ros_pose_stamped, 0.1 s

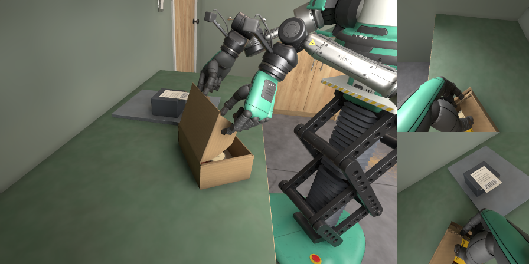R 546 -92 181, 46 55 -69, 22 -83 -52, 9, tips 15 32 124, 15 67 127, 6 43 69, -10 41 61, -21 40 55. L 547 86 182, 43 -56 -71, -24 -83 50, 21, tips 16 -24 124, 15 -77 126, 6 -43 74, -10 -40 66, -21 -39 60. Base. Camera 747 515 425, -26 -82 -51, -96 29 2
right_pose: {position: {x: 0.5462, y: -0.0915, z: 0.1812}, orientation: {x: -0.919, y: -0.035, z: -0.263, w: 0.291}}
right_gripper: {position: 0.0086}
right_thumb: {thumb_x: 0.0151, thumb_y: 0.0315, thumb_z: 0.1236}
right_index: {index_x: 0.0145, index_y: 0.0669, index_z: 0.1270}
right_middle: {middle_x: 0.0064, middle_y: 0.0434, middle_z: 0.0686}
right_ring: {ring_x: -0.0099, ring_y: 0.0413, ring_z: 0.0609}
right_little: {little_x: -0.0214, little_y: 0.0399, little_z: 0.0550}
left_pose: {position: {x: 0.5472, y: 0.0857, z: 0.1822}, orientation: {x: 0.922, y: -0.053, z: 0.252, w: 0.288}}
left_gripper: {position: 0.0208}
left_thumb: {thumb_x: 0.0157, thumb_y: -0.0242, thumb_z: 0.1245}
left_index: {index_x: 0.0146, index_y: -0.0769, index_z: 0.1259}
left_middle: {middle_x: 0.0060, middle_y: -0.0432, middle_z: 0.0740}
left_ring: {ring_x: -0.0096, ring_y: -0.0398, ring_z: 0.0657}
left_little: {little_x: -0.0210, little_y: -0.0388, little_z: 0.0597}
base: {forward: 0.0000, left: 0.0000, turn_left: 0.000}

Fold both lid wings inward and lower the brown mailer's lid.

right_pose: {position: {x: 0.5488, y: -0.0851, z: 0.1776}, orientation: {x: -0.917, y: -0.040, z: -0.262, w: 0.299}}
right_gripper: {position: 0.0184}
right_thumb: {thumb_x: 0.0151, thumb_y: 0.0230, thumb_z: 0.1245}
right_index: {index_x: 0.0151, index_y: 0.0723, index_z: 0.1248}
right_middle: {middle_x: 0.0063, middle_y: 0.0418, middle_z: 0.0719}
right_ring: {ring_x: -0.0099, ring_y: 0.0391, ring_z: 0.0640}
right_little: {little_x: -0.0203, little_y: 0.0384, little_z: 0.0576}
left_pose: {position: {x: 0.5505, y: 0.0784, z: 0.1793}, orientation: {x: 0.921, y: -0.056, z: 0.248, w: 0.294}}
left_gripper: {position: 0.0065}
left_thumb: {thumb_x: 0.0152, thumb_y: -0.0231, thumb_z: 0.1245}
left_index: {index_x: 0.0156, index_y: -0.0625, index_z: 0.1239}
left_middle: {middle_x: 0.0060, middle_y: -0.0433, middle_z: 0.0738}
left_ring: {ring_x: -0.0096, ring_y: -0.0398, ring_z: 0.0654}
left_little: {little_x: -0.0207, little_y: -0.0387, little_z: 0.0597}
base: {forward: 0.0002, left: 0.0000, turn_left: 0.000}
